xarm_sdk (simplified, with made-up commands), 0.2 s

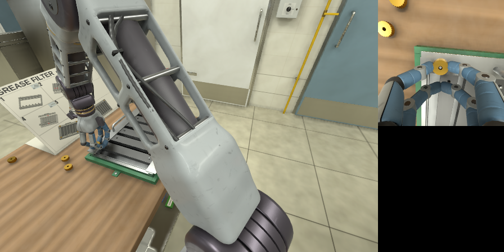R 872 1 56, 0 1 -100, 47 -88 -1, 19, tips 19 -18 146, 18 17 145, -18 5 142, -18 -5 141. Base. Camera 277 126 535, 53 -58 -62, -74 -67 0
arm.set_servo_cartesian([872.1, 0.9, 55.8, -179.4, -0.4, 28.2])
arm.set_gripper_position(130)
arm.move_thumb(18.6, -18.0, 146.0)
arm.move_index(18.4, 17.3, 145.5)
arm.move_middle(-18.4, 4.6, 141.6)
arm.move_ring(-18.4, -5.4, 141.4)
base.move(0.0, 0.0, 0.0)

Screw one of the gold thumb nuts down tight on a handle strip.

arm.set_servo_cartesian([870.7, 3.8, 56.3, -179.5, -0.1, 17.0])
arm.set_gripper_position(24)
arm.move_thumb(18.5, 16.4, 124.9)
arm.move_index(18.4, -27.8, 114.4)
arm.move_middle(-18.4, -28.8, 116.6)
arm.move_ring(-18.4, 27.6, 117.4)
base.move(0.0, -0.1, 0.0)
